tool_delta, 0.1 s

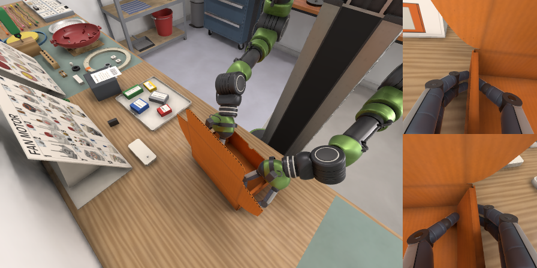R 5 557 351, -58 75 -31, -58 -12 81, 24, tips 0 -27 143, 12 14 147, -12 14 147. L 136 560 170, -63 62 -46, -60 0 80, 5, tips 0 14 143, 12 -8 146, -12 -8 146. Base. Camera 1391, 1 80 59, 100 -1 0

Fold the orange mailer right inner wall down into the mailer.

R499499502495498496485t500500501i500488496m500496499 L496503503501505500495t500494497i500508496m500508497 B500500500
